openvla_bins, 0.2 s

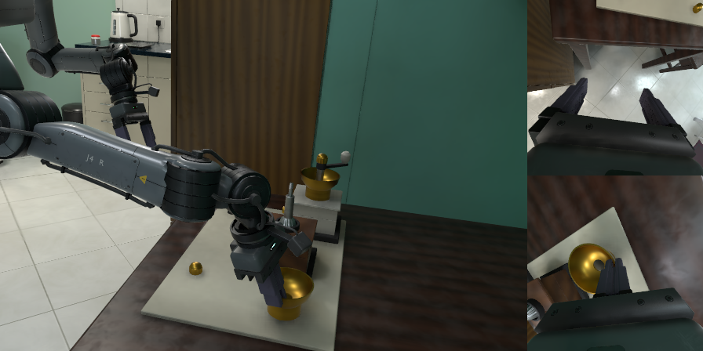R 19 202 759, 25 87 43, -46 50 -73, 5. L -333 -73 1228, 30 95 5, -36 16 -92, 94. Camera 1281, 8 -93 -36

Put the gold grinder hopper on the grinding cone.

131 102 122 129 122 126 0 128 128 128 128 128 128 255
